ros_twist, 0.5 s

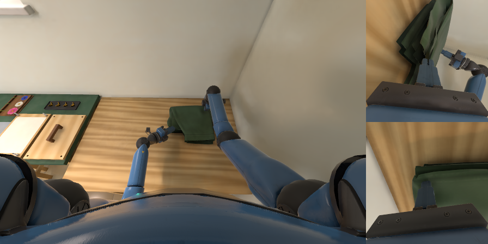R 693 -171 889, 21 2 -98, -97 -8 -21, 0. L 522 71 895, 64 -67 -37, 26 -27 93, 2. Base. Head 0 57. Camera 99 0 1639, 54 0 -84, 0 -100 0

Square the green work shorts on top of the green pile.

right_twist: {linear: {x: 0.000, y: 0.000, z: 0.000}, angular: {x: 0.00, y: 0.00, z: 0.00}}
right_gripper: {position: 0.000}
left_twist: {linear: {x: 0.011, y: 0.025, z: 0.004}, angular: {x: 0.00, y: 0.01, z: -0.07}}
left_gripper: {position: 0.001}
cmd_vel: {linear: {x: 0.000, y: 0.000}, angular: {z: 0.000}}
head: {pan: 0.00, tilt: 0.00}
